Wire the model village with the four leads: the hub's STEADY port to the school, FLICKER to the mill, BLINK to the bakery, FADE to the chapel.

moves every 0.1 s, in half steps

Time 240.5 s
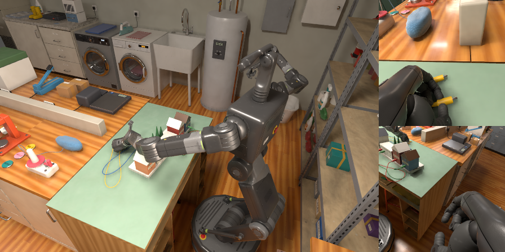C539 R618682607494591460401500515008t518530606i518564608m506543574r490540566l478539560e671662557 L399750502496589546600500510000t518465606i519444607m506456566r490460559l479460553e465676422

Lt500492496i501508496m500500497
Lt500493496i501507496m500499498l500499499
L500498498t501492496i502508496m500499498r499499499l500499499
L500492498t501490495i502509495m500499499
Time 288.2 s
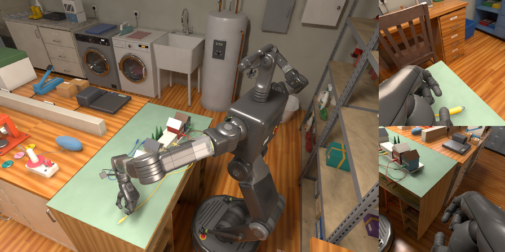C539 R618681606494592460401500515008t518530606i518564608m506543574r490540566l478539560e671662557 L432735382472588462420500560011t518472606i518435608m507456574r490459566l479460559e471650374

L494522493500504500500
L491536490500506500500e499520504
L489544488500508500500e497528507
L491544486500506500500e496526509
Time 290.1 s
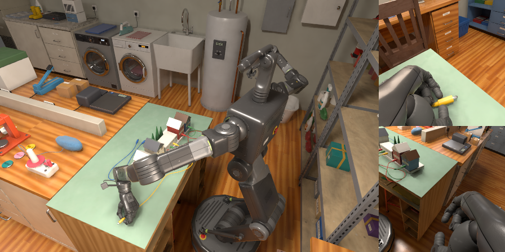C539 R618681606494592460401500515008t518530606i518564608m506543574r490540566l478539560e671662557 L430750378470588464424500565004t518467606i518439608m507456574r490459566l479460559e469657379

Lt500498500i501505500
Lt500501500i500501500
Lt500496498i500505497m500500499r500500499l500500499
Lt501491496i502509495m500500497r500500497l500500497
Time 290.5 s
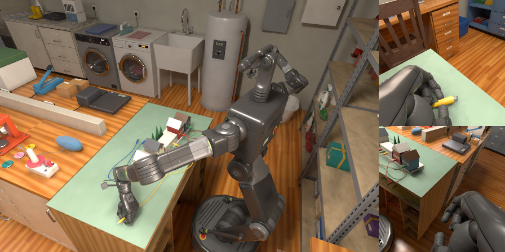C539 R618681606494592460401500515008t518530606i518564608m506543574r490540566l478539560e671662557 L430750378470588464424500565002t518467606i518443608m507456574r490459566l479460559e469657379

Lt501490495i502510494
Lt501494497i501506497m500500497r500500497
Lt500495498i500505498m500500497r500500497l501499498
Lm500500497l501499498
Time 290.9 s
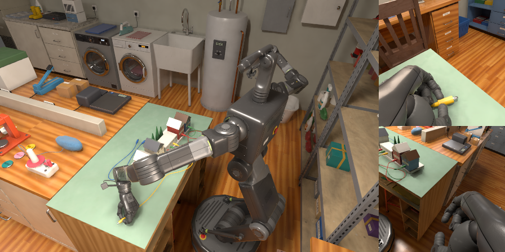C539 R618681606494592460401500515008t518530606i518564608m506543574r490540566l478539560e671662557 L430750378470588464424500565000t518465606i519444607m507456570r490460562l479460556e469657379

Lm500500497r500500497l501499498
Lm500500497l500500498
Lm500500497r500499497l500500498
hold
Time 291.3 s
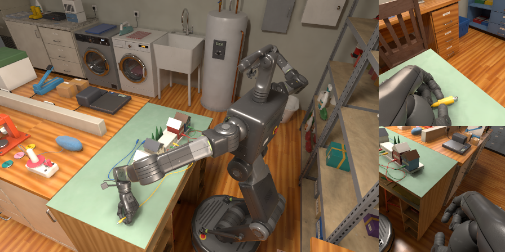C539 R618681606494592460401500515008t518530606i518564608m506543574r490540566l478539560e671662557 L430750378470588464424500565000t517466606i519444608m507456566r490459559l479459553e469657379

Lm500500497r500499498l500499498
hold
L498498500m500499498r500499498
L498492500
L498484498
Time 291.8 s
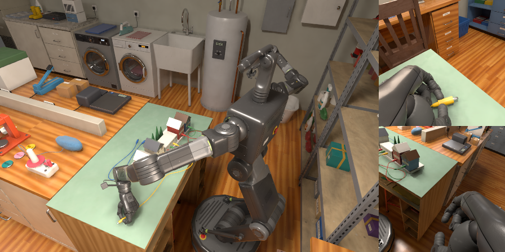C539 R618681606494592460401500515008t518530606i518564608m506543574r490540566l478539560e671662557 L430750378470588464424500565001t517466606i519444608m507455563r490458556l478459551e469657379

L500476498
L500468498
L500466500
L498472500
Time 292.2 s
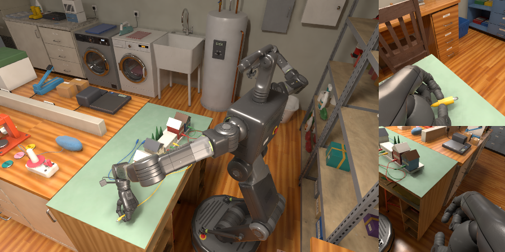C539 R618681606494592460401500515008t518530606i518564608m506543574r490540566l478539560e671662557 L430744378470588464424500565001t517466606i519444608m507455563r490458556l478459551e470655375

L498482500
hold
hold
hold
Rt503502501i500503501m500500502
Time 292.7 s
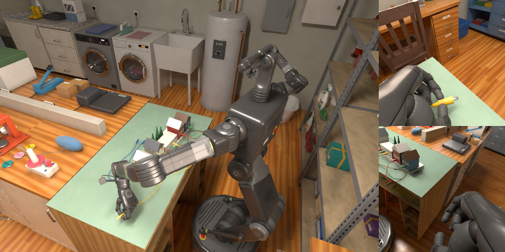C539 R618681606494592460401500515008t518530606i518564608m506543574r490540566l478539560e671662557 L430742378470588464424500565001t517466606i519444608m507455563r490458556l478458551e471654375

Rt524514502i498519508m499500514r500500505l500500501
Rt542531495i498547508m497528545r498509535l500500514
Rt543547482i504567493m497581544r494552554l492523540
Rt522553470i509556482m499601515r492596530l482566536
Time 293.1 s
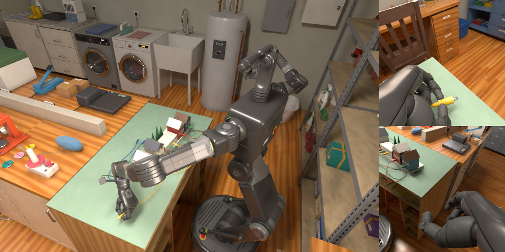C539 R618681606494592460401500515019t560558604i516611617m504571621r488550604l479540578e671662557 L430742378470588464424500565001t517466606i519444608m507455563r490458556l478458551e471654375

Rt498545471i508527485m501577486r493588500l481580510
Ri506509492r499550482l485558486
Rt495509493i502499502m500507494r501513491
Rt497494504i496478517m499478513r502494504l498504496
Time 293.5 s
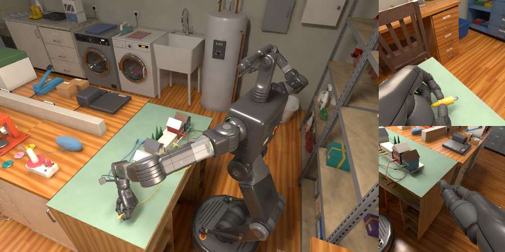C539 R618681606494592460401500515028t560601575i525640601m504647608r482638605l458618590e671662557 L430742378470588464424500565001t517466606i519444608m507455563r490458556l478458551e471654375

Rt494479512i491445528m499431515r502457516l502484511
Rt482465512i493422520m501404481r505415497l512441512
Rt470456502i497431505m503425454r506416460l519423482
Rt472465495i501460497m502466455r505449451l516442460
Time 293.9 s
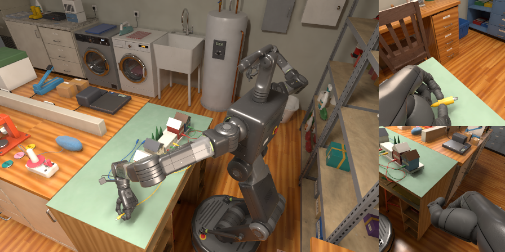C539 R618681606494592460401500515000t547576588i516574629m505559609r486569614l465579604e671662557 L430742378470588464424500565001t517466606i519444608m507455563r490458556l478458551e471654375

Rt481477495m501494479r502486468l510478465
Rt491490496
Ri500498499m500500497r500500494l501500495
R493500495500498500500t497498498i500497499m500500498l500501496 L504496501500504500500t501494498i501506497r499499500
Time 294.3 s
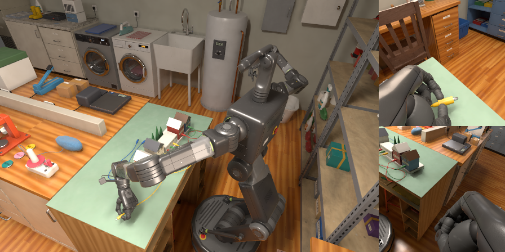C539 R618681606494592460401500515000t523545582i517550625m506544576r490539571l477538564e671662557 L430742378470588464424500565001t517466606i519444608m507455563r490458556l478458551e471654375

R485500487502494502500t499499499r500501496 L512492508502512502500t501494497
R467502473505490503500t499500499i500501500 L524484515504524501500t501493497i501507496
R445504457508484506500i500501500 L539474526505538503500
R427506441510480508500 L552468537505550505500
